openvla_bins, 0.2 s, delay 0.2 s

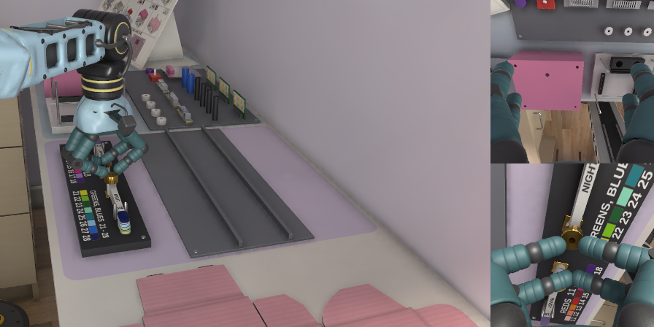R -220 19 855, -7 90 42, -79 20 -58, 9, tips 19 -13 108, 19 13 108, -19 6 108, -19 -6 108. L -273 -400 1240, -8 90 43, 38 42 -82, 112, tips 19 66 131, 19 -66 131, -19 -66 131, -19 66 131. Base. Camera 1216, 8 -90 -43

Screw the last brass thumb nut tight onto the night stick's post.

133 129 128 123 188 157 0 128 128 128 128 128 128 128 128 128 128 128 128 128 128 128 128 128 128 255 128 128 128 128 128 128 128 128 128 128 128 128 128 128 128
